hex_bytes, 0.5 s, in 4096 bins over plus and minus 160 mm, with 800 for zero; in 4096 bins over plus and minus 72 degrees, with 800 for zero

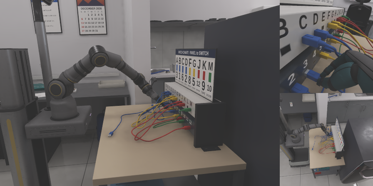R 124 326 1054, 60 80 8, 13 1 -99, 0, tips 13 33 105, 14 47 106, 5 37 59. Base. Camera 394, -1 23 97, 100 3 0

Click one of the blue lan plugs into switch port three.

83B81C829800800800FFF8008008008008008008018017F3800800800
